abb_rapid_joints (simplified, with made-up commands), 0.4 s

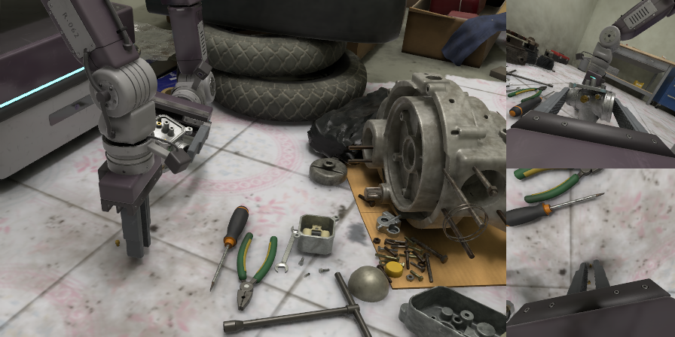R joints 1 90 56 0 34 -16, 515 -194 24, 0 0 -100, 28 -96 0, 16. L joints -1 117 55 111 90 20, 462 -60 117, 35 -93 5, -92 -34 21, 94. Torso joints 41. Camera 986 -717 598, -40 75 -53, 87 49 3
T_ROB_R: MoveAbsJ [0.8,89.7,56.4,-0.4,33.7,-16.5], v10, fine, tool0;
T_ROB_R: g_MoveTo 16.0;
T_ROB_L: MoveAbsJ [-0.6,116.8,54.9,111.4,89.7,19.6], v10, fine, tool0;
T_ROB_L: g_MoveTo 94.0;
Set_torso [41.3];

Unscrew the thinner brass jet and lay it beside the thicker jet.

T_ROB_R: MoveAbsJ [1.0,82.1,64.0,1.9,34.2,-1.1], v100, fine, tool0;
T_ROB_R: g_MoveTo 60.1;
T_ROB_L: MoveAbsJ [0.5,112.7,63.8,112.7,88.8,28.2], v100, fine, tool0;
T_ROB_L: g_MoveTo 84.0;
